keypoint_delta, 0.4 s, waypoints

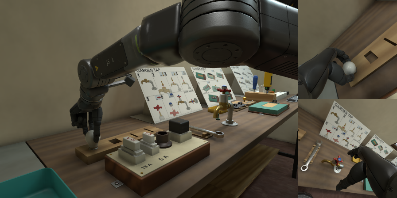R 357 -23 760, 0 100 0, -51 0 86, 96, tips 15 -12 123, 21 106 124, 4 106 125, -13 107 122, -28 104 102. L -174 209 562, 0 100 0, 59 0 -81, 36, tips 15 -20 124, 24 -72 125, 6 -71 125, -10 -40 63, -21 -39 57. Camera 276, 0 17 99, 100 1 0

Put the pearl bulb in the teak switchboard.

R500500500500500500500500500 L499492500493500513510500488t501479495i499513497m499511496r500500495l500500497
